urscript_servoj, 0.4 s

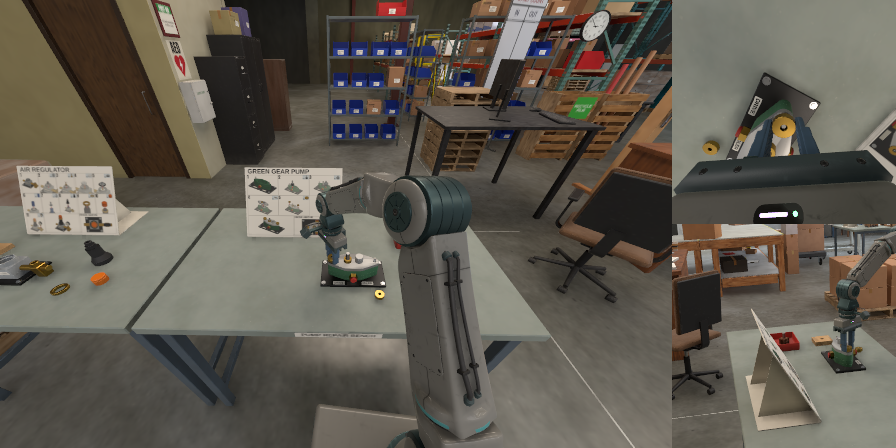R joints -11 34 19 91 -14 57 87, 562 228 87, 1 -1 -100, 79 61 0, 30. Torso joints 483. Camera 10 159 649, 80 8 -60, 10 -99 0
servoj([-0.1992, 0.5921, 0.3334, 1.5880, -0.2409, 0.9938, 1.5223])
rq_move(185)
set_torso([0.483])

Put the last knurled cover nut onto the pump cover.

servoj([-0.2002, 0.5868, 0.3343, 1.5853, -0.2386, 1.0011, 1.5224])
rq_move(143)
